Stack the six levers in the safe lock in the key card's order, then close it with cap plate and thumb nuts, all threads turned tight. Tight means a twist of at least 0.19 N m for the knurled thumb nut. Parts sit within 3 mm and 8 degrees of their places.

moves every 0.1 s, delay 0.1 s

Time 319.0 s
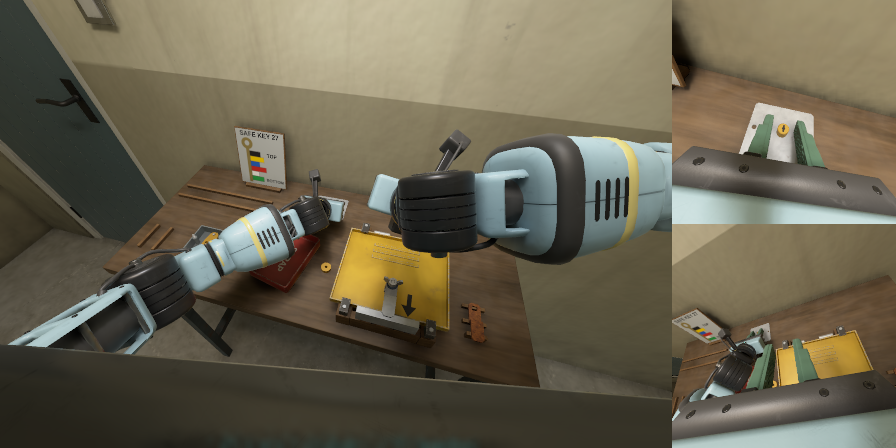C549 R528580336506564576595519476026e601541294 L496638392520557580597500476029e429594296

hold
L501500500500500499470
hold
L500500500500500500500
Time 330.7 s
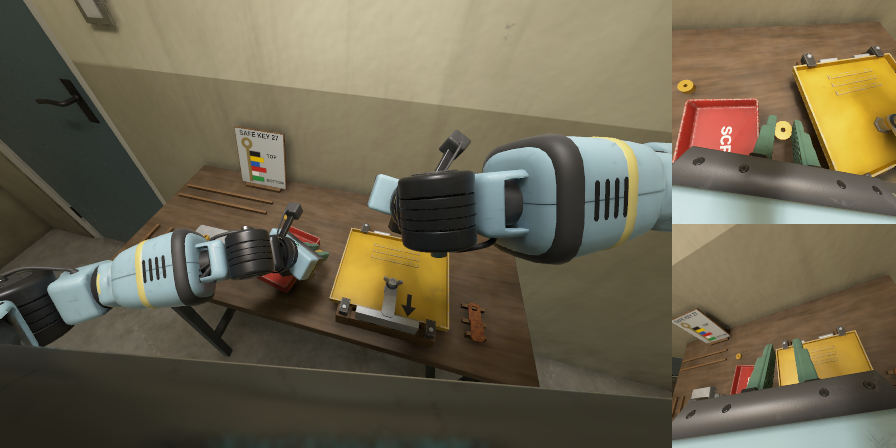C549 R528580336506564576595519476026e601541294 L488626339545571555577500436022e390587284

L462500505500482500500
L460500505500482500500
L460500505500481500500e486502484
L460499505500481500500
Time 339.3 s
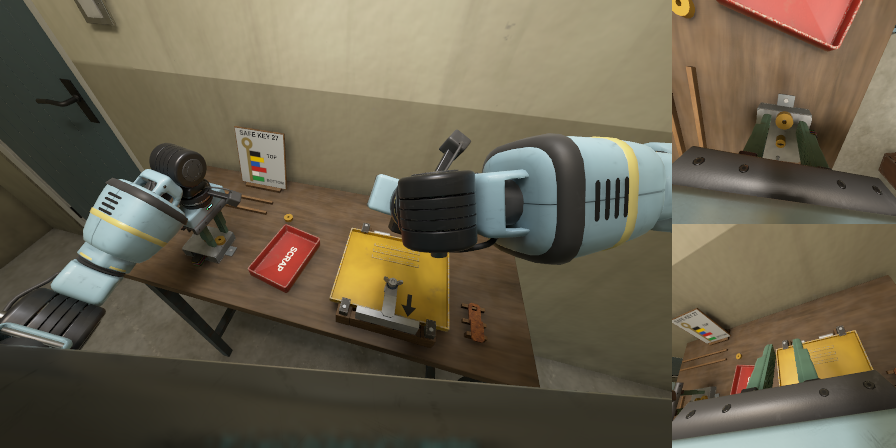C549 R528580336506565576595519476026e601541294 L427629352501600501484501401036e399597283

L500501500500467500497e491493500
L499503500500481500500e490492500
L500508500
L501507501e496497500
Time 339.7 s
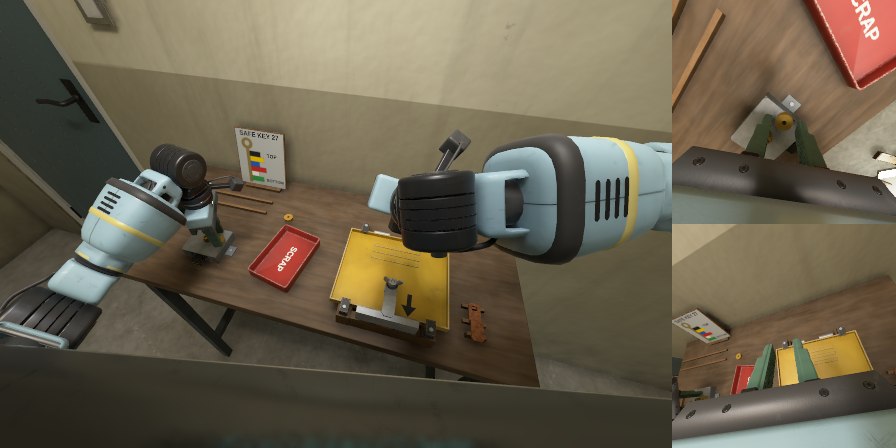C549 R528580336506564576595519476026e601541294 L427630352501600500525500403033e396594283

L501507500e495496500
L499503500501500501500
hold
hold
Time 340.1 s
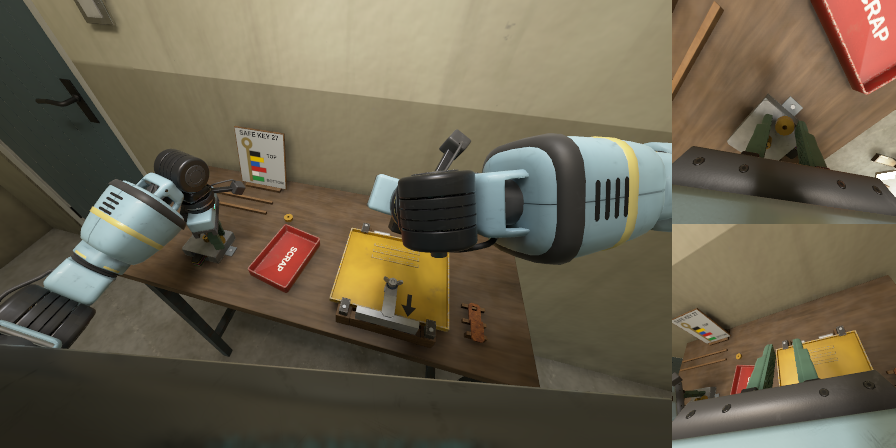C549 R528580336506564576595519476026e601541294 L427632352500600501525501403033e395593283

L501500500500500500481
hold
hold
hold
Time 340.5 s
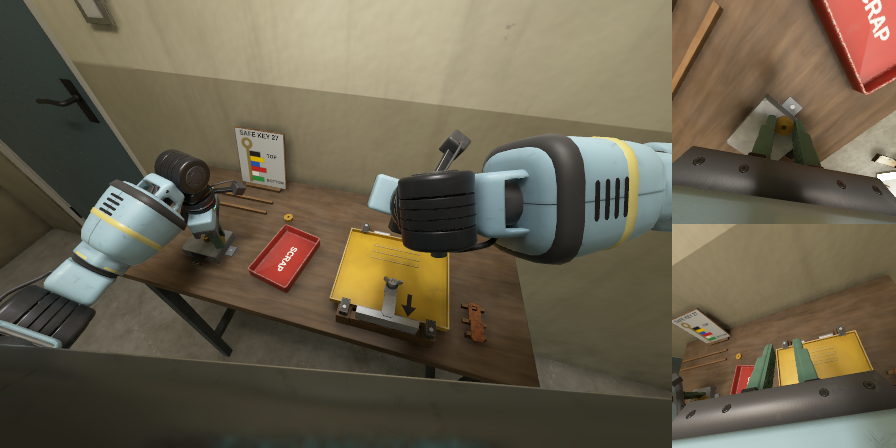C549 R528580336506564576595519476026e601541294 L428633352500600501525501403022e395594283

L500500501500503500500
L500500501500515500500
L500500501500529500500
L500500501500540500500
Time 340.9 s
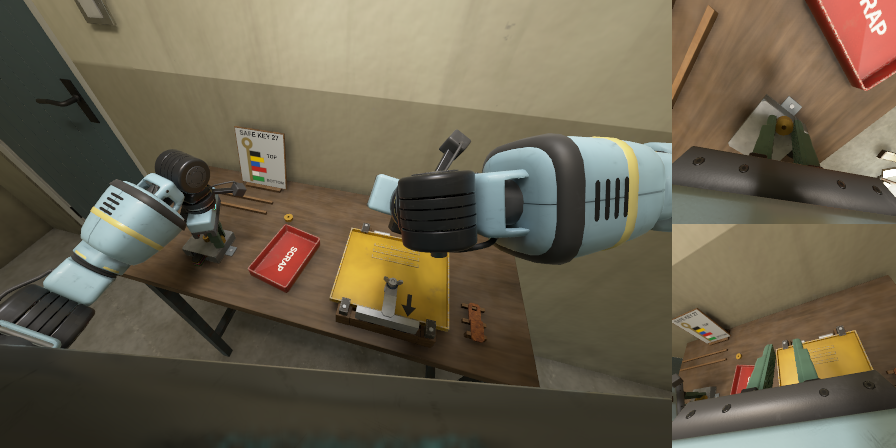C549 R528580336506564576595519476026e601541294 L428633352500600501509501400022e394592283

L500500501500548500500
L500500501500551500500
L500500501500552500500
L500500501500552500500
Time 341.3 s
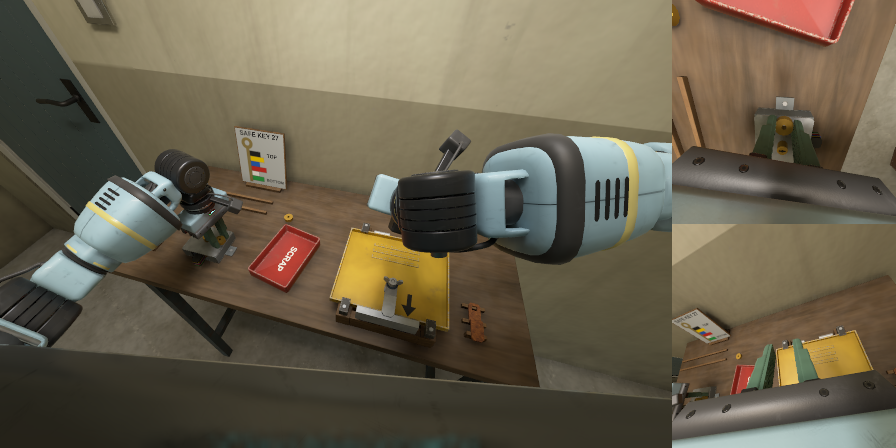C549 R528580336506564576595519476026e601541294 L428633352501600501441501419022e391588284

L500500501500552500500e493488504
L500500501500551500500
L500500501500551500500
L500500501500552500500
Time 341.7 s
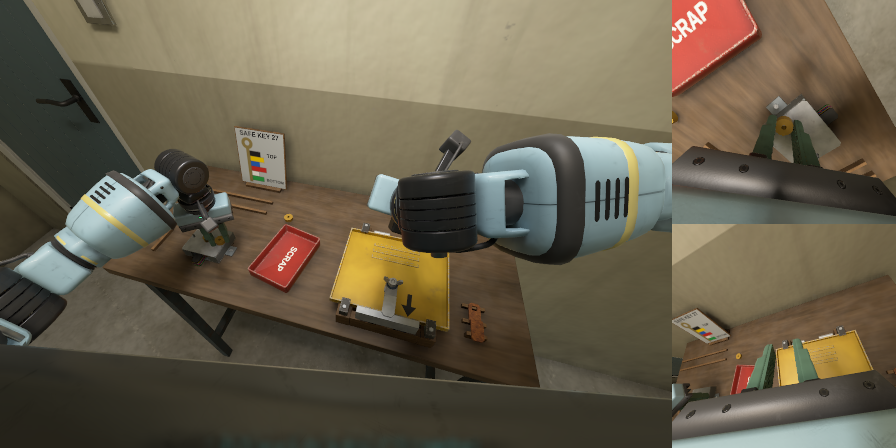C549 R528580336506564576595519476026e601541294 L428632352501600501401501484022e388584285

L500500501500552500500
L500500501500552500500
L500500501500552500500
L500500501500551500500
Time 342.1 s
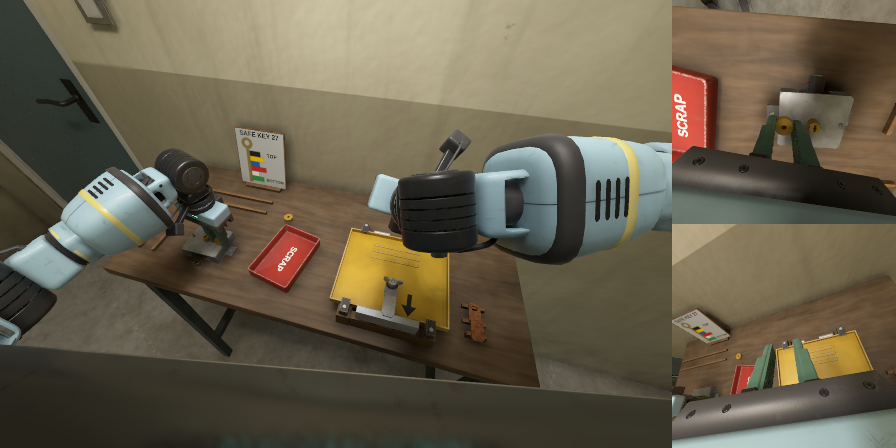C549 R528580336506564576595519476026e601541294 L428633352501600500419501559022e387581286

L500500501500551500500
L500501501500551500500e496490503
L500501501500551500500
L500501501500551500500
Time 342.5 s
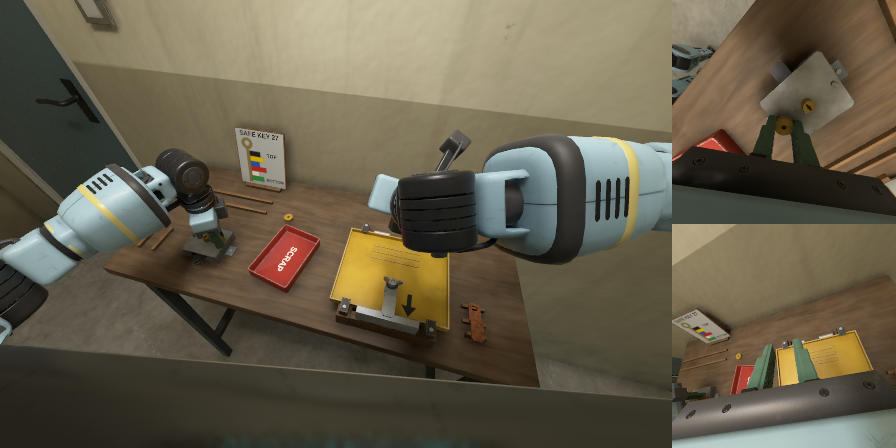C549 R528580336506564576595519476026e601541294 L428632352501600500484500599022e385577287

L500501500500552500500
L500501500500552500500
L500501500500551500500
L500501500500551500500
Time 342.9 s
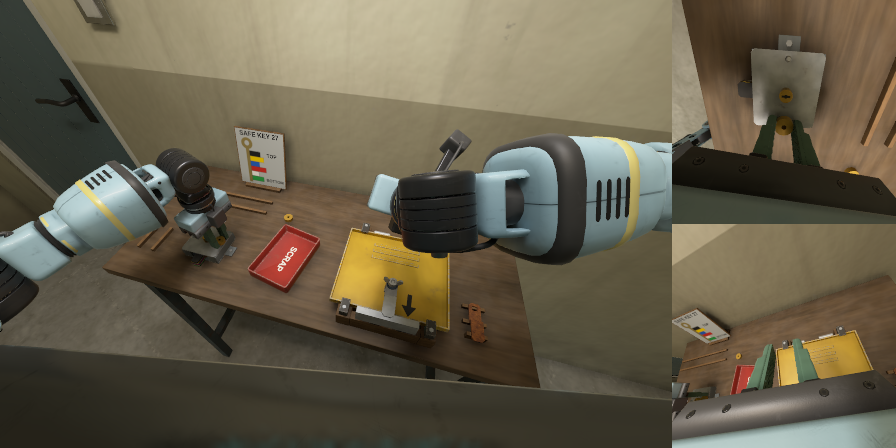C549 R528580336506564576595519476026e601541294 L428632352500600500559500581022e384575287

L500501500500552500500
L500501500500551500500
L500501500500550500500
L500501500500544500500e498493501
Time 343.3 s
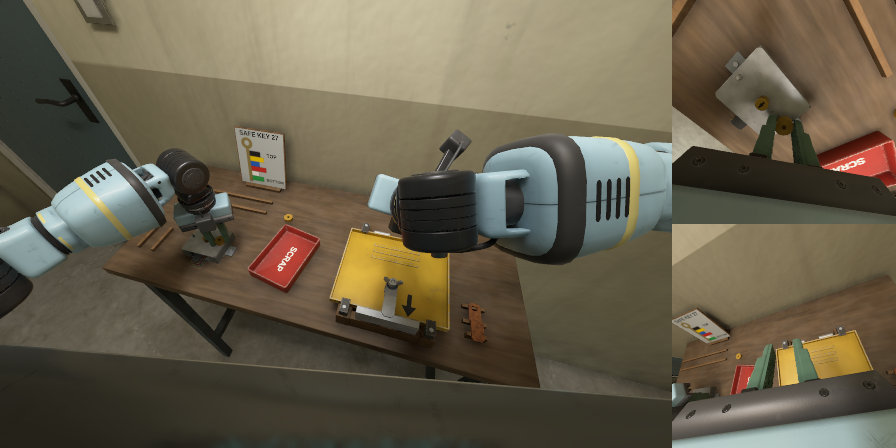C549 R528580336506564576595519476026e601541294 L428632352500600501599500516022e384573288

L499501500500534500500
L499501500500519500500
hold
hold
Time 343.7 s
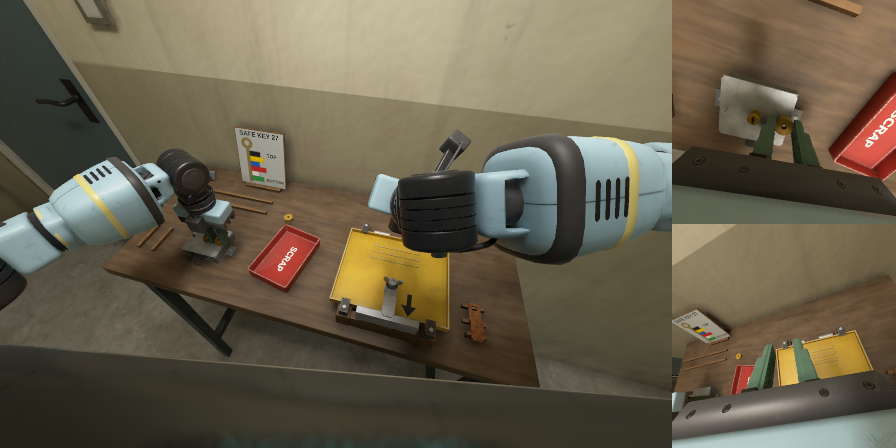C549 R528580336506564576595519476026e601541294 L428633352500600501597500475022e383571288

L499501500500485500510
L499501500500469500500
L500500501500457500500
L501499500500449500500
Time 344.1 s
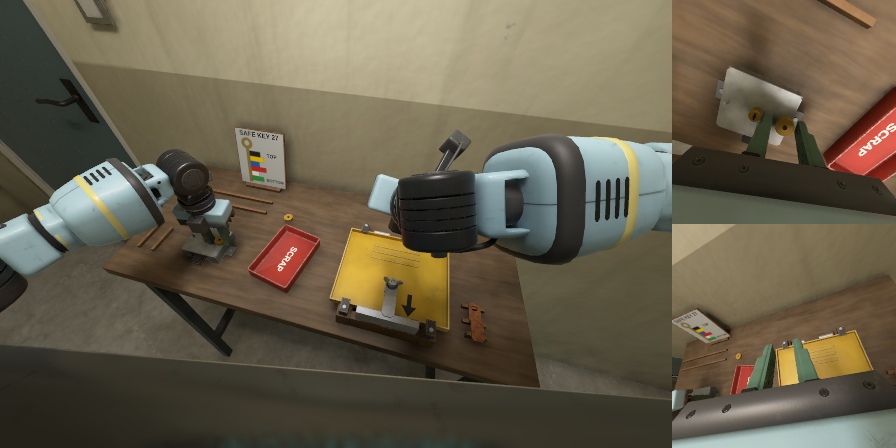C549 R528580336506564576595519476026e601541294 L427633352500600501600500505032e384573288

L500500500500446500500
L500500500500446500500
L500500500500445500500
L500500500500446500500e501503500
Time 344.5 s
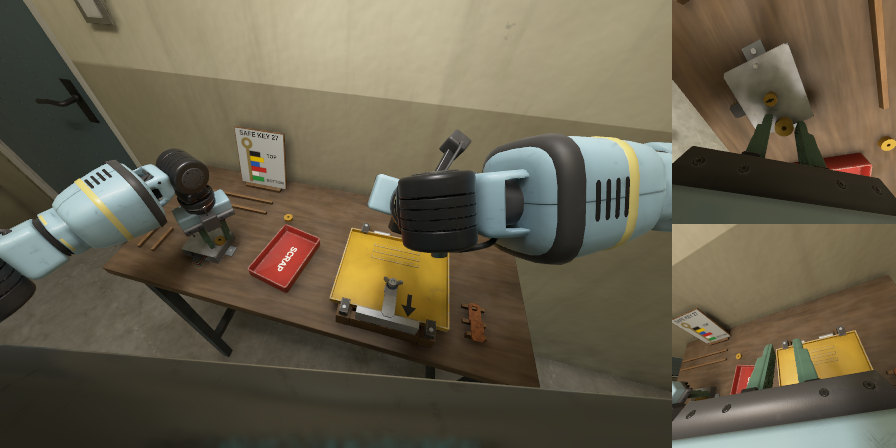C549 R528580336506564576595519476026e601541294 L427633352500600500564500577032e385576287

L500500500500446500500
L500499500500445501500
L501500500500445501500
L500500500500446500500
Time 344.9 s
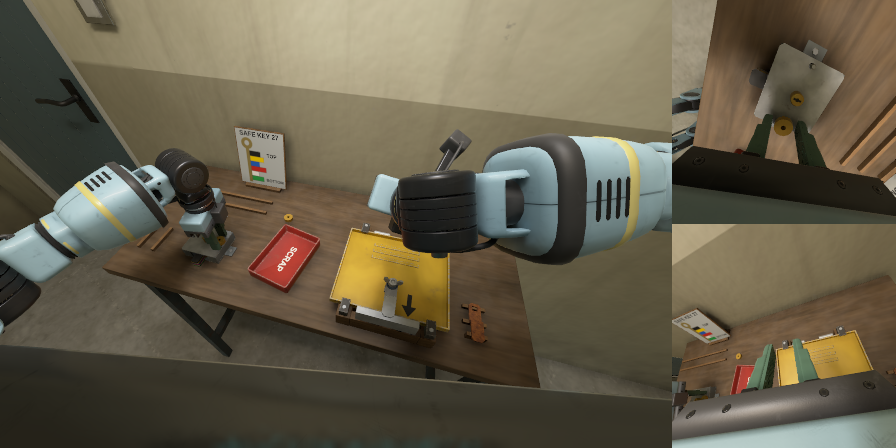C549 R528580336506564576595519476026e601541294 L428632352500600500487500599032e386578286

L500500500500446500500
L500500500500445500500
L500501500500445500500
L500500500500446500500e503505498
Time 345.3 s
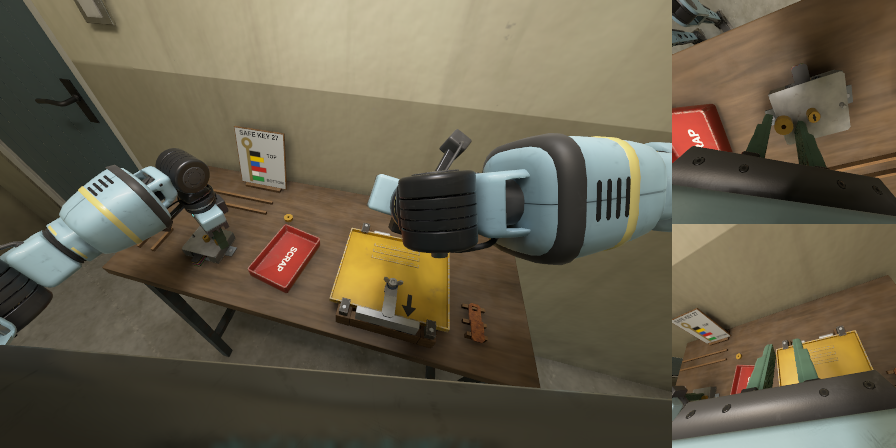C549 R528580336506564576595519476026e601541294 L428632352500600500418500557032e387582285

L500500500500446500500
L500500500500445500500
L500502499500446500500
L500499501500446500500
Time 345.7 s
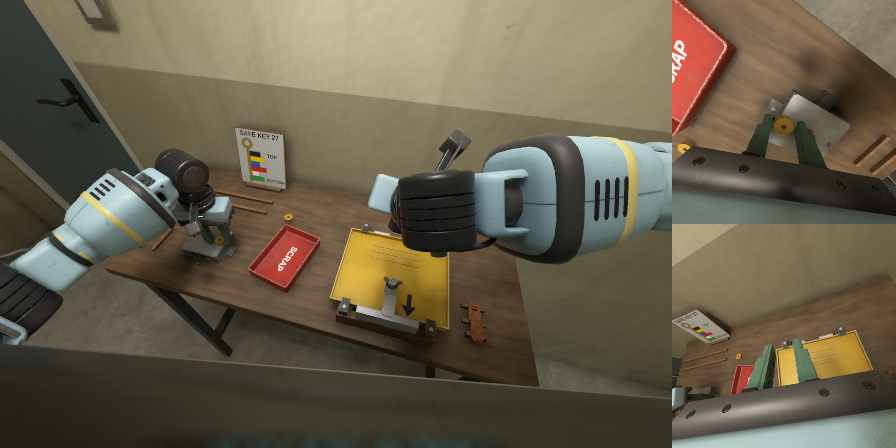C549 R528580336506565576595519476026e601541294 L428633352501600500403501477032e389585285

L500499500500445500500
L501500500500446500500e505508498
L500500500500446500500
L500500500500446500500
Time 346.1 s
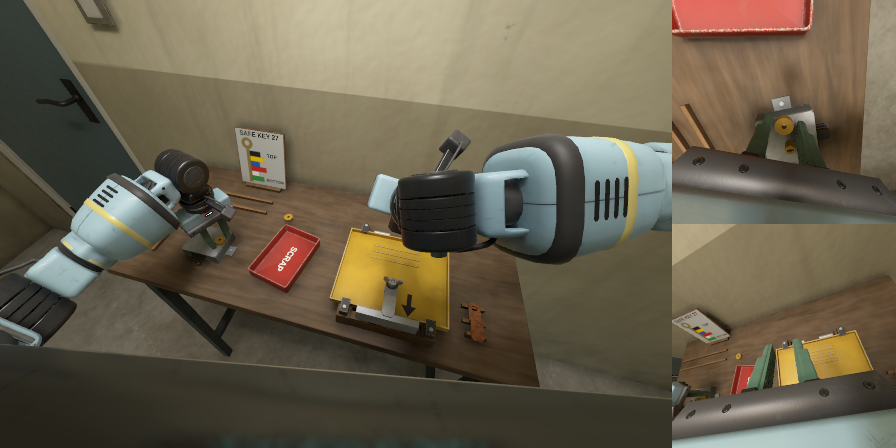C549 R528580336506564576595519476026e601541294 L428632352501600501451501413032e391589284

L500500500500446500500
L500500500500447501500
L500500500500455501500
L500500500500468500484
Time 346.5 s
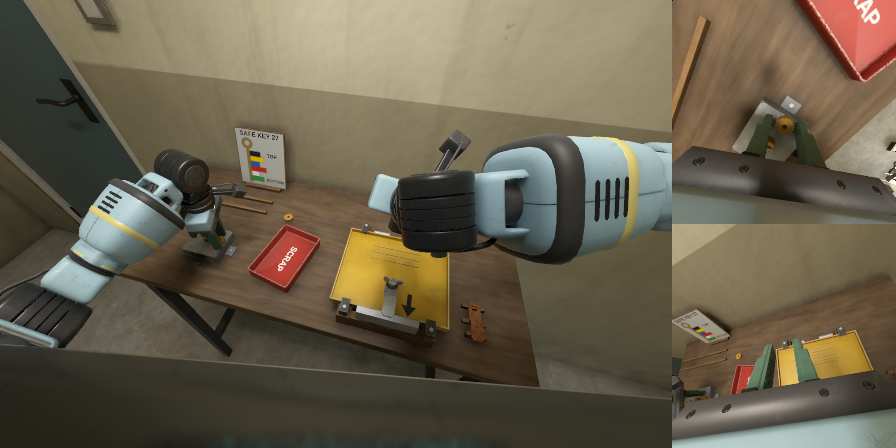C549 R528580336506564576595519476026e601541294 L428632352500600501528501404032e396594283

L500500500500495500500e498499500
L500501500500523500500
L500501501500542500500
L500501501500551500500
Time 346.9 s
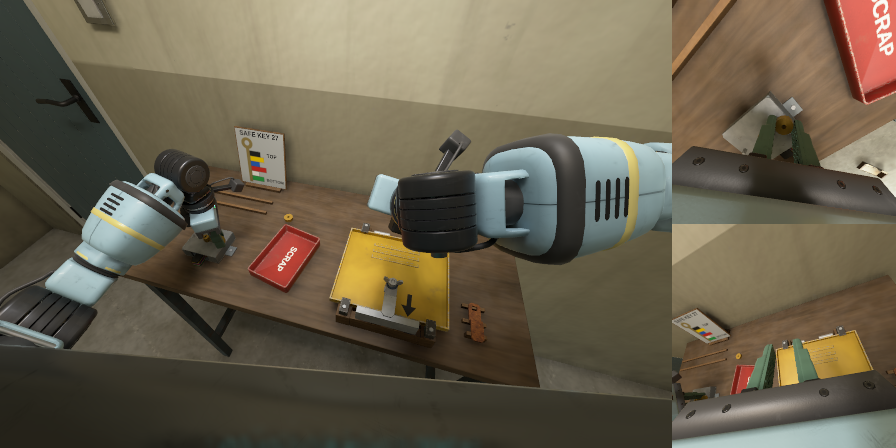C549 R528580336506564576595519476026e601541294 L428632352501600501523500403022e394592283

L500501501500554500492
L500501501500555500500
L500501501500555500500
L500501501500555500500e491487503
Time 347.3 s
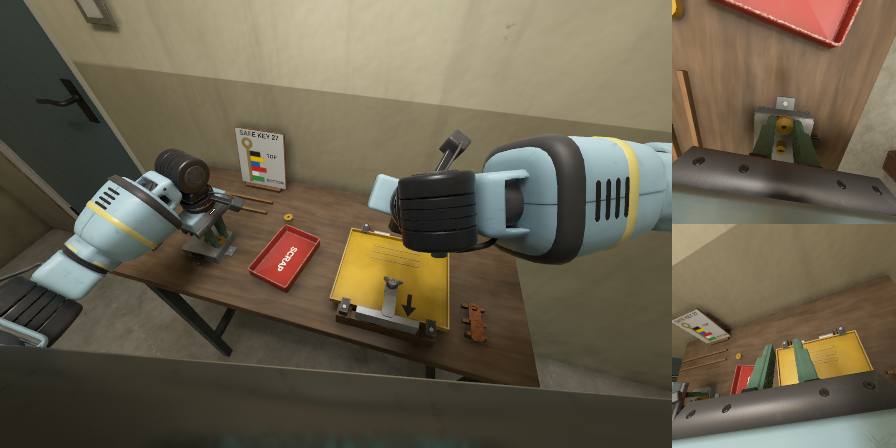C549 R528580336506564576595519476026e601541294 L428632352500600501444501417022e391588284

L500501501500555500500
L500501501500555500500
L500501501500555500500
L500501501500555500500
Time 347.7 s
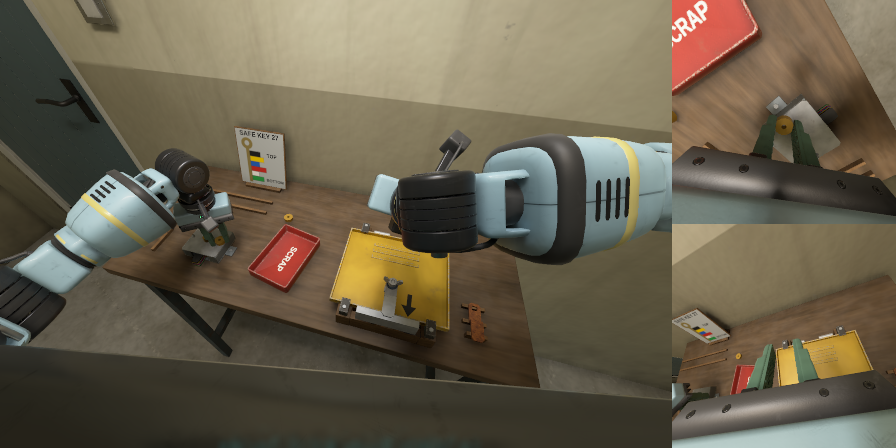C549 R528580336506564576595519476026e601541294 L428632352500600500401500485022e388583285

L500501501500555500500
L500501501500555500500
L500501501500555500500
L500501500500555500500
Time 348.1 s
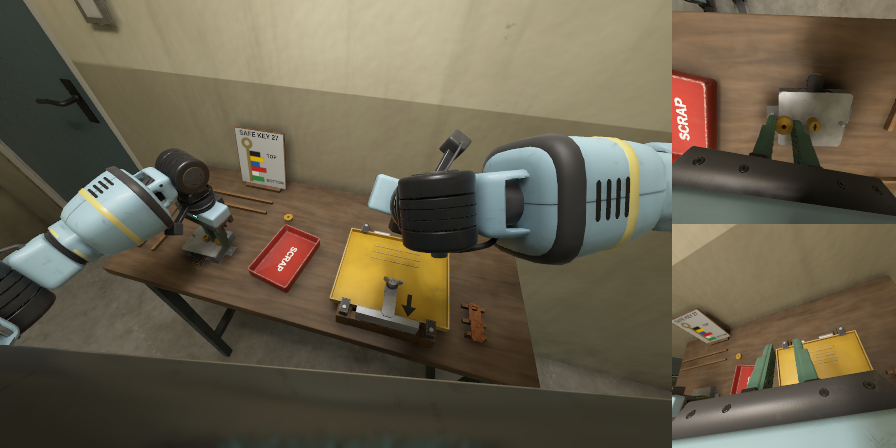C549 R528580336506564576595519476026e601541294 L428632352500600500422500563022e386580286

L500501500500555500500
L500501500499555500500e497490503
L500501501499555500500
L500501501500555500500
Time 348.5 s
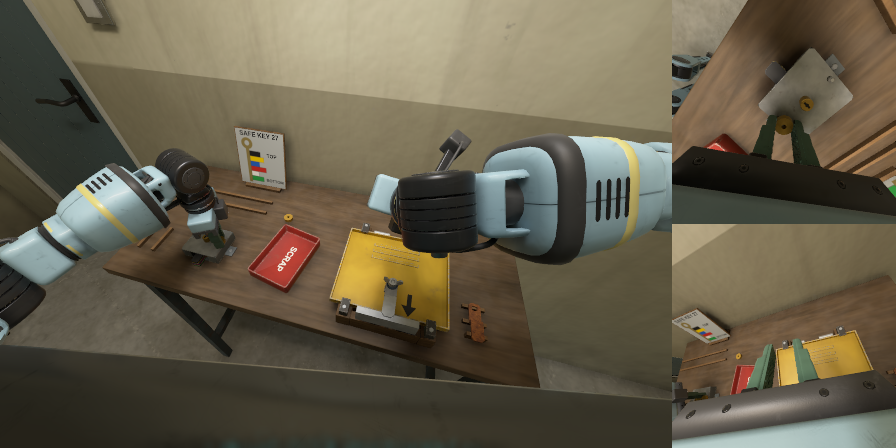C549 R528580336506564576595519476026e601541294 L428632352500600500494500600022e385576287

L500501500500555500500
L499501500500554500500
L500501500500554500500
L500501501500554500500
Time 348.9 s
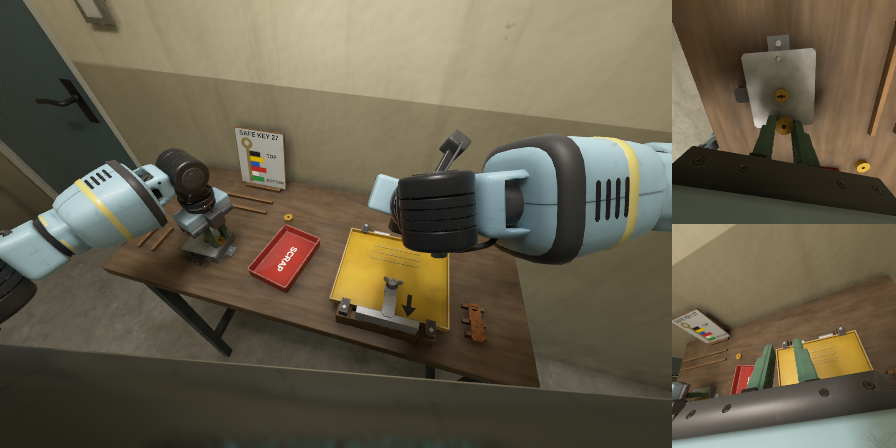C549 R528580336506564576595519476026e601541294 L428632352500600501570500571022e384574287

L500501501500555500500
L499501500500553500500
L499501500500545500500e498493501
L499501500500534500500
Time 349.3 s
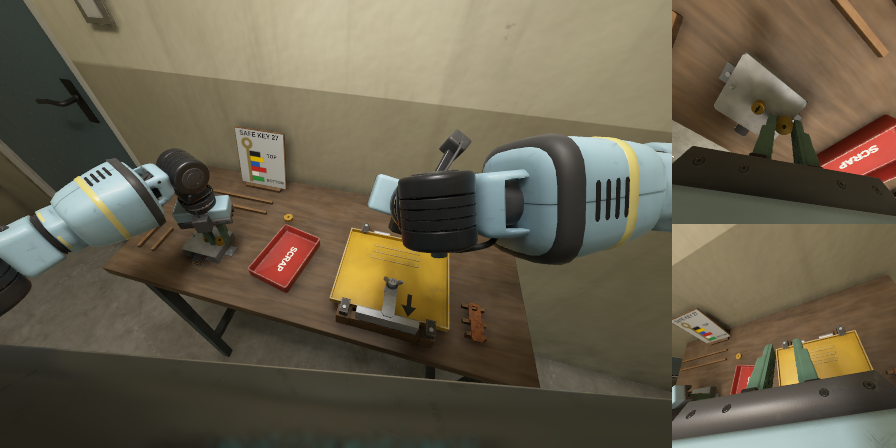C549 R528580336506564576595519476026e601541294 L428632352500600501600500499022e383572288

L500501500500519500500
hold
hold
L499501500500485500510
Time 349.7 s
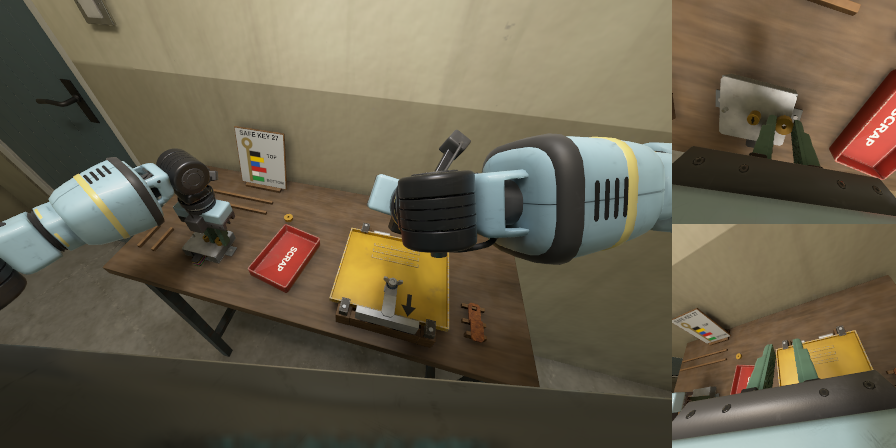C549 R528580336506564576595519476026e601541294 L428633352500600501597500475022e383571288

L499501500500469500500
L500501501500457500500
L501500501500449500500
L500500500500446500500
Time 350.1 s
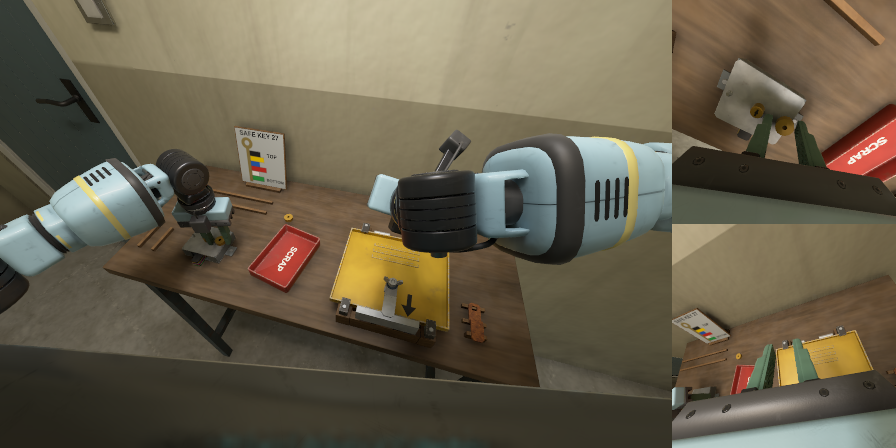C549 R528580336506564576595519476026e601541294 L428633352500600501597500525032e384573288

L500500500500446500500
L500500499500446500500e501503500
L500500500500445500500
L500500500500446500500
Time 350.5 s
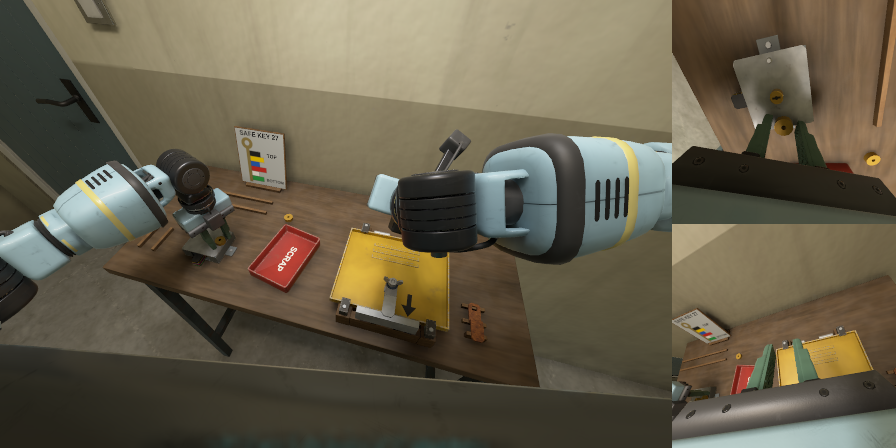C549 R528580336506564576595519476026e601541294 L427633352500600501547499588032e384575287

L501500500500446500500
L500500500500445500500
L500500500500445500500
L500500500500446500500
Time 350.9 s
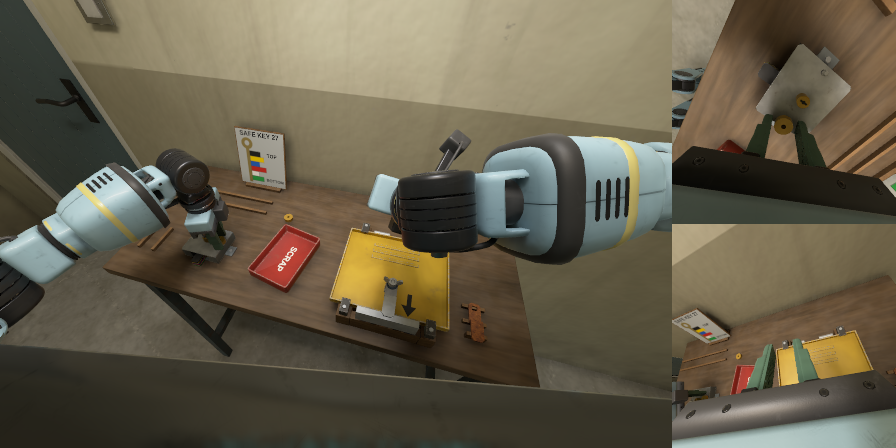C549 R528580336506564576595519476026e601541294 L427633352500600501466500594032e386579286

L500500500499446500500e503505499
L500500500500446500500
L500500500500446500500
L500501499500445500500
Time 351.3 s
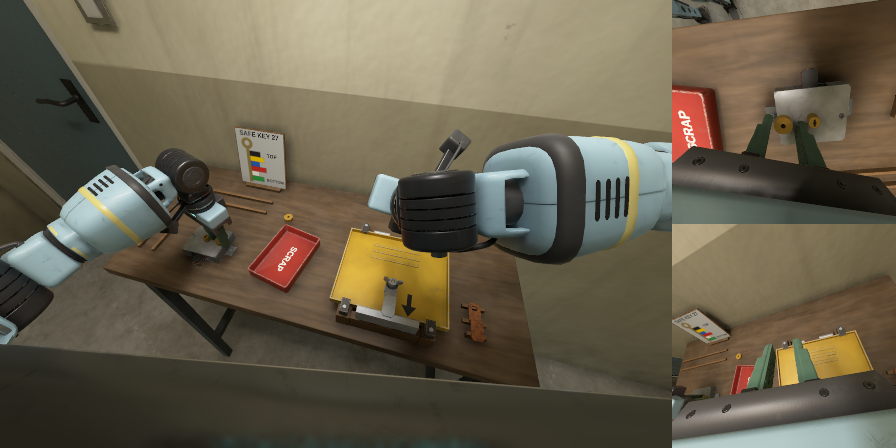C549 R528580336506564576595519476026e601541294 L428633352501600501408500539032e387582285

L500500500500445500500
L501501500500446500500
L500500500500446500500e504507499
L500500500500446500500
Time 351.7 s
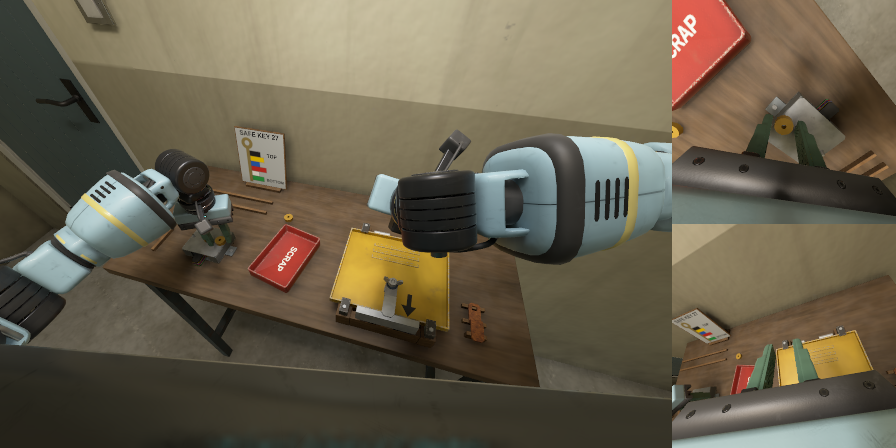C549 R528580336506564576595519476026e601541294 L428633352501600501409501458032e389586284

L500500500500445500500
L500501500500446500500
L500500500500446500500
L501500500500445500500
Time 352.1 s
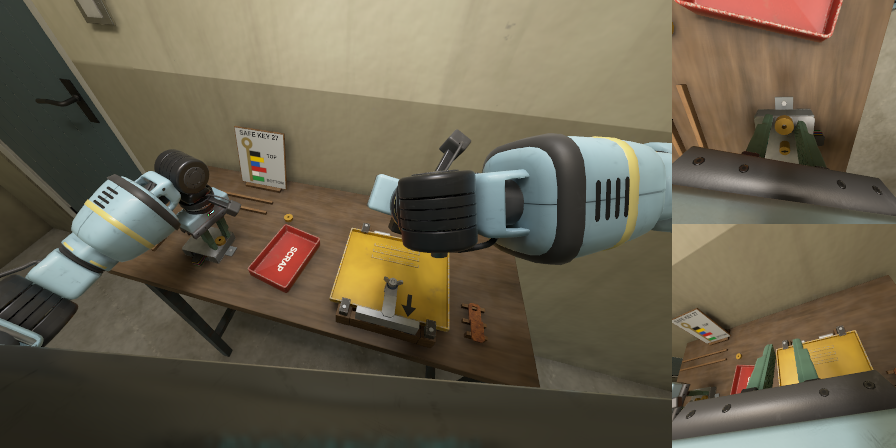C549 R528580336506564576595519476026e601541294 L428633352501600501470501405032e392591283

L500500501500447500500e508508499
L500500500500455500500
L500500500500468500484
L500501500500495500500
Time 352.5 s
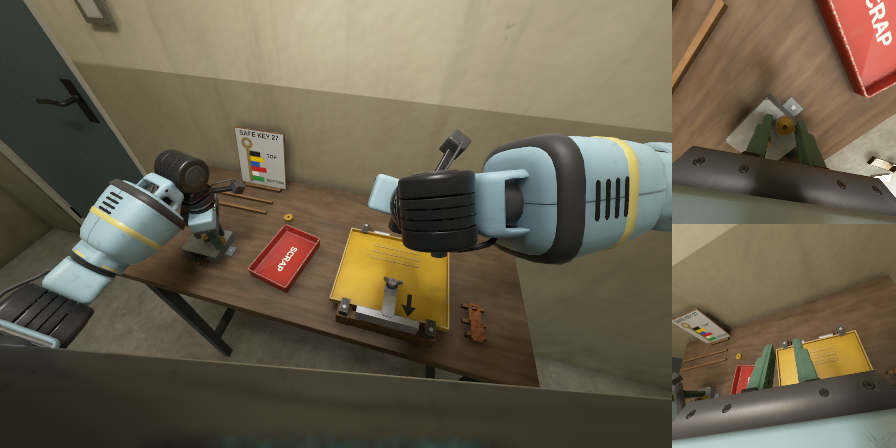C549 R528580336506564576595519476026e601541294 L428633352501600501541500409032e396594282

L499500500500523501500
L499499500500542501500
L499499501500551500500
L499500501500555500500
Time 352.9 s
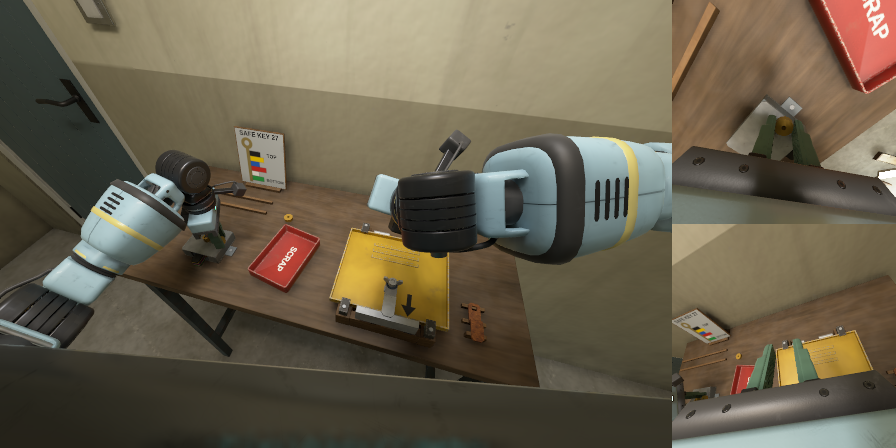C549 R528580336506564576595519476026e601541294 L428633352500600501504501400023e393591283

L499500501500556500490
L499500501500555500500e490486503
L499500501500555500500
L499500501500556500500
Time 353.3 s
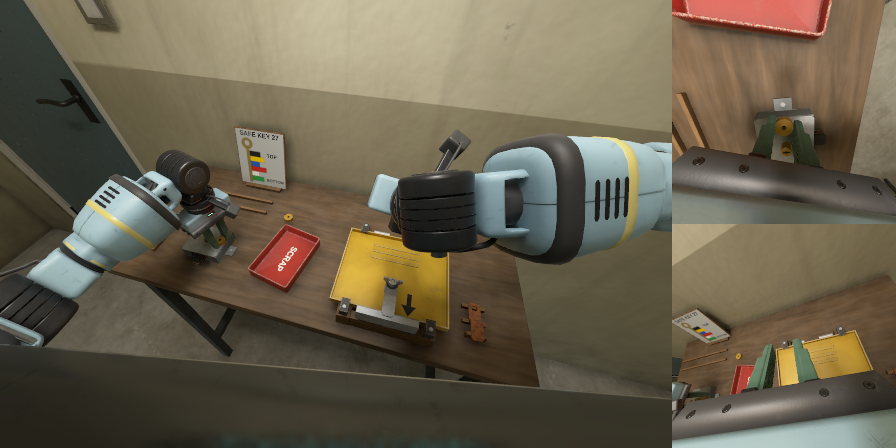C549 R528580336506564576595519476026e601541294 L428633352501600500429501429023e390586285

L499500501500556500500
L499500501500555500500
L499500501500555500500
L500500501500556499500
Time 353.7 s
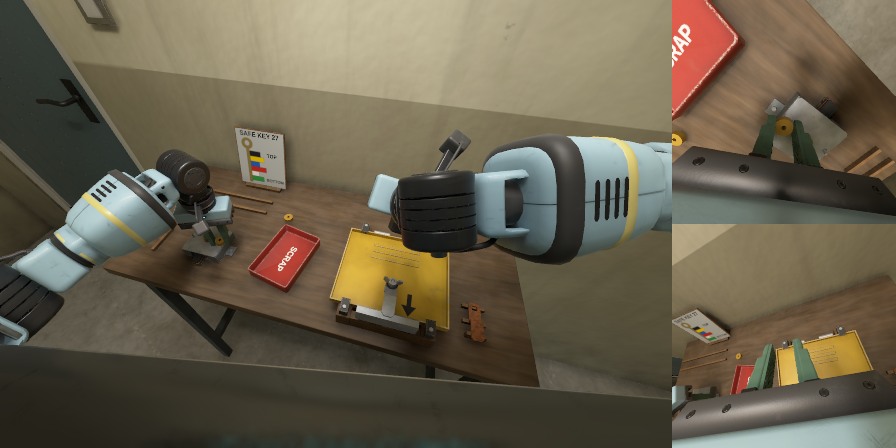C549 R528580336506564576595519476026e601541294 L428633352500600500400500505023e388583285

L500500501500556499500
L500500501500556500500
L500500501500555500500
L500500501500554500500e495490503
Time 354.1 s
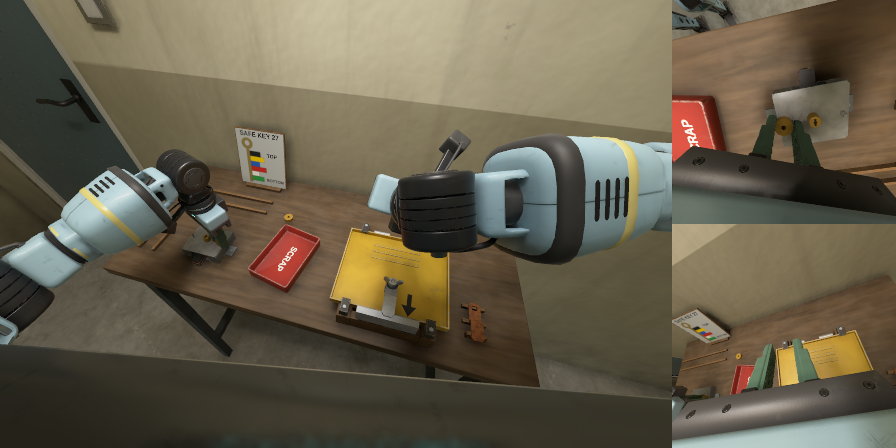C549 R528580336506564576595519476026e601541294 L428633352500600500438500578023e386579286

L500500501500554500500
L500500501500555499500
L500500501500555499500
L500500500500554500500
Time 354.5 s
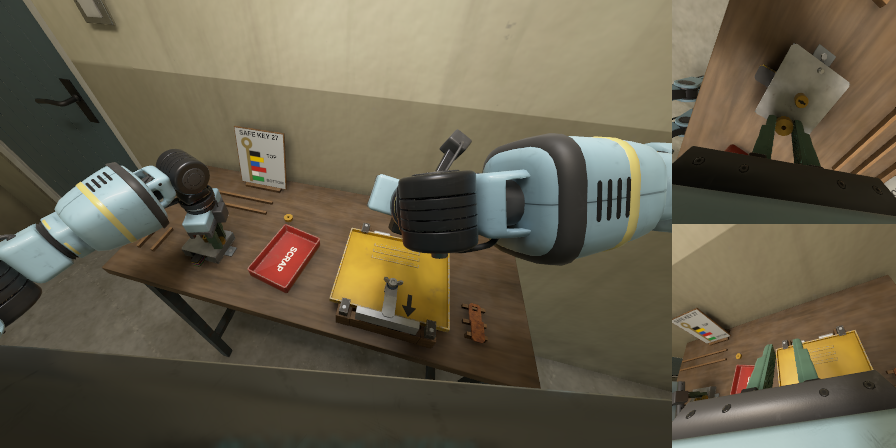C549 R528580336506564576595519476026e601541294 L428633351500600500515500599023e385576287

L500500500500554500500
L500500500500555500500
L500500500500555500500
L500500500500555500500e498491501
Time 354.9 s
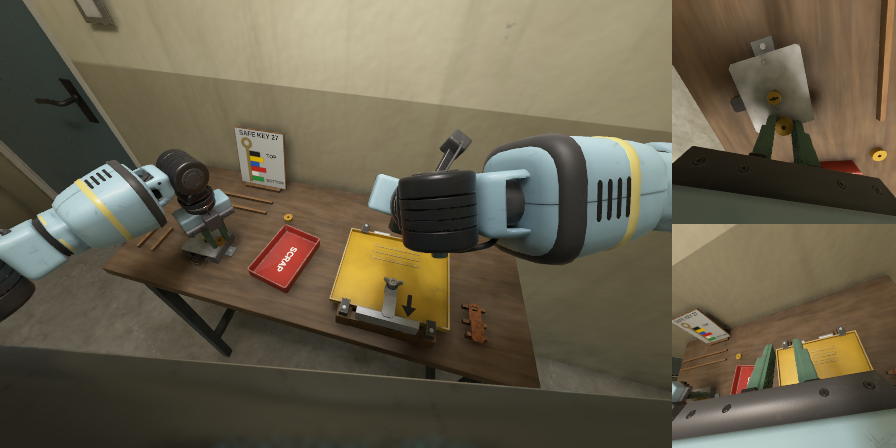C549 R528580336506564576595519476026e601541294 L428633352500600500583500555023e384574287

L500500500500553500500
L500500500500545500500
L500500500500534500500
L499500500500519500500
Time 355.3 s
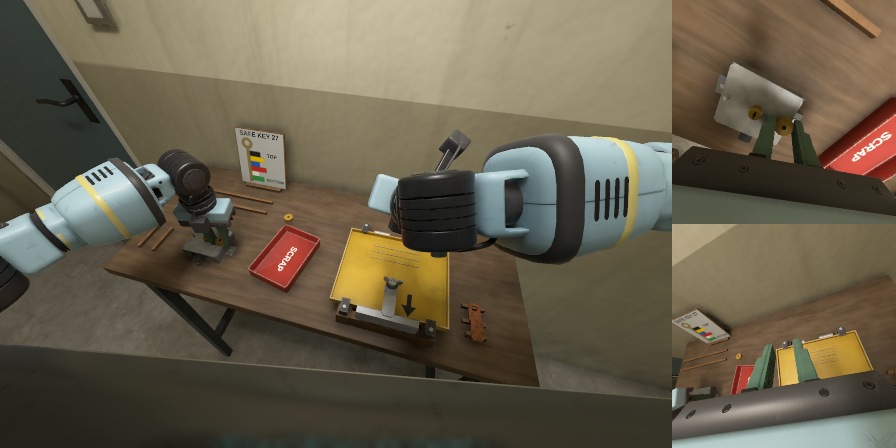C549 R528580336506564576595519476026e601541294 L428633352500600501599500486023e384571288

hold
hold
L499500500500485500510
L499500500500469500509
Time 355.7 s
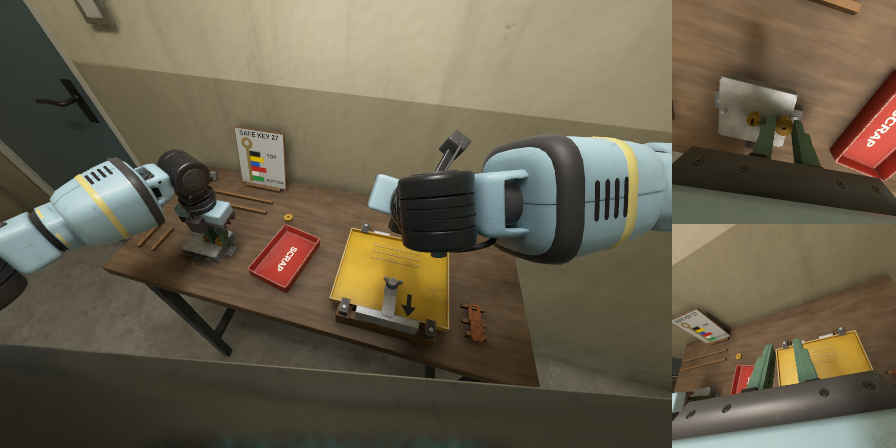C549 R528580336506564576595519476026e601541294 L428633352500600501598500478023e383571288

L500500500500458500500
L501500500500450500500
L501500500500446500500
L500500500500445500500e501503500
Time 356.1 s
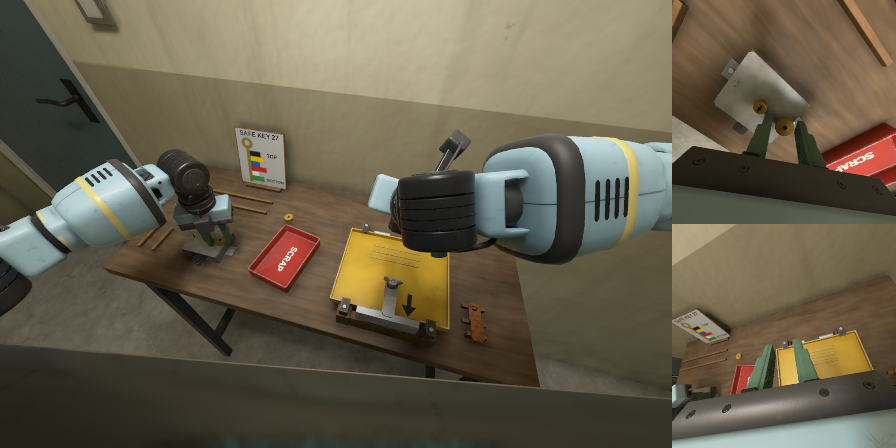C549 R528580336506564576595519476026e601541294 L428633352500600501590500544032e384574287

L500501499500446500500
L500500500500446500500
L501500500500445500500
L500500500500445500500
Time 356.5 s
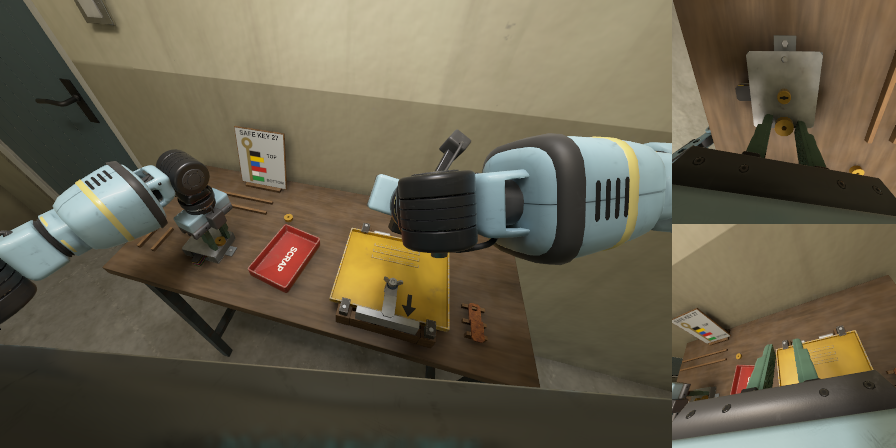C549 R528580336506564576595519476026e601541294 L428633352500600500528500596032e385576287

L500500500500446500500
L500500500500446500500
L500500500500446500500
L500500500500446500500e503504499
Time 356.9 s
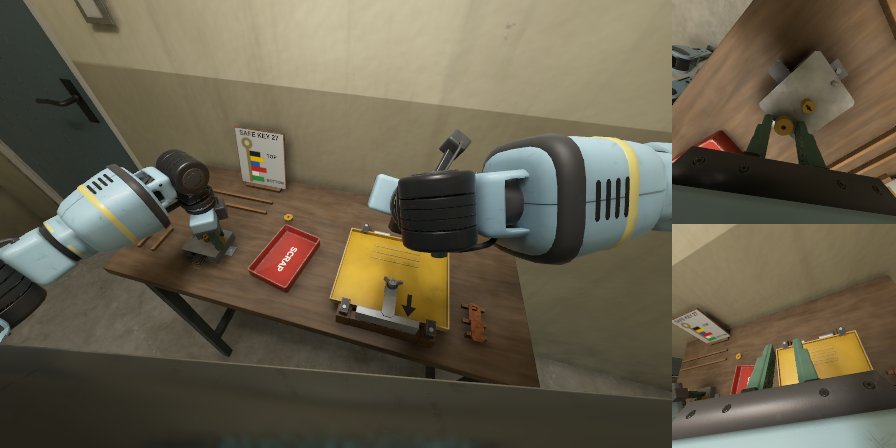C549 R528580336506564576595519476026e601541294 L427633352501600501448500585032e386580286

L500500500500445500500
L500500500500445500500
L500502499499445500500
L500500501500446500500
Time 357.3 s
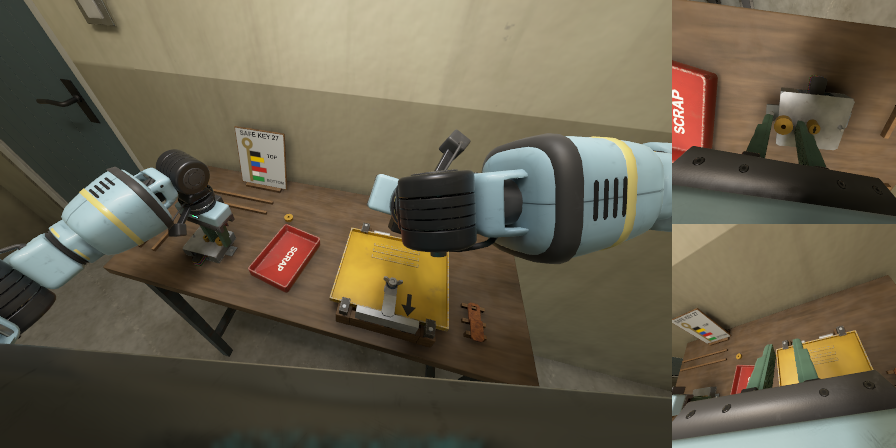C549 R528581336506565576595519476026e601541294 L428633352501600500402501519032e388583285

L501500500500446500500
L500500500500446500500e503507499
L500500500500445500500
L500499500500445500500
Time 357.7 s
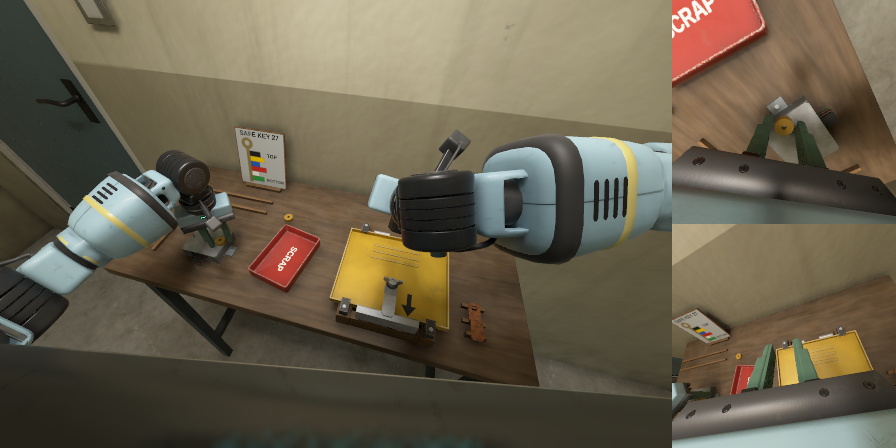C549 R528580336506565576595519476026e601541294 L427633352501600501420501440032e389586284

L500499500500446500500
L500500500500446500500
L501501500500446500500
L500500500500447501500
